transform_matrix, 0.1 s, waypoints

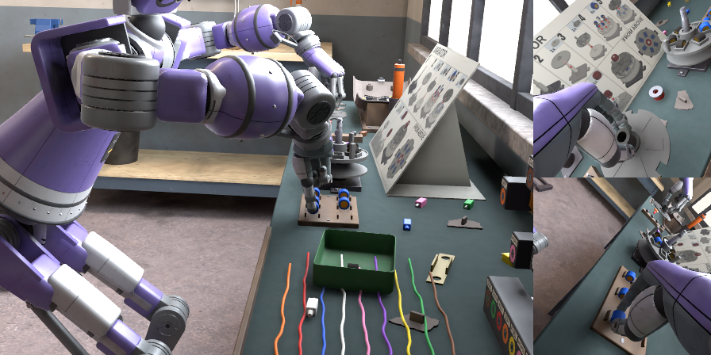R 453 -207 37, 14 -1 -99, 3 100 0, 2, tips 15 35 124, 16 60 125, 7 44 70, -10 40 61. L 474 308 113, 0 0 -100, -87 50 0, 16, tips 15 -30 124, 23 -61 126, 7 -61 125, -10 -43 55. Base. Camera 448 -1292 400, -7 96 -29, 100 7 2
right matrix: -0.989 0.029 0.143 0.453 0.028 1.000 -0.009 -0.207 -0.143 -0.005 -0.990 0.037; gripper: 0.002; thumb: 0.015 0.035 0.124; index: 0.016 0.060 0.125; middle: 0.007 0.044 0.070; ring: -0.010 0.040 0.061
left matrix: -0.500 -0.866 -0.002 0.474 -0.866 0.500 0.002 0.308 0.000 0.003 -1.000 0.113; gripper: 0.016; thumb: 0.015 -0.030 0.124; index: 0.023 -0.061 0.126; middle: 0.007 -0.061 0.125; ring: -0.010 -0.043 0.055
base: 0.000 0.000 0.000

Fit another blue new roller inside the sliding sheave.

right matrix: -0.989 0.042 0.140 0.453 0.042 0.999 -0.008 -0.207 -0.141 -0.002 -0.990 0.061; gripper: 0.001; thumb: 0.016 0.045 0.121; index: 0.017 0.051 0.122; middle: 0.007 0.044 0.068; ring: -0.010 0.040 0.059
left matrix: -0.500 -0.866 -0.002 0.473 -0.866 0.500 0.002 0.307 -0.001 0.003 -1.000 0.115; gripper: 0.002; thumb: 0.017 -0.050 0.117; index: 0.022 -0.052 0.122; middle: 0.006 -0.049 0.119
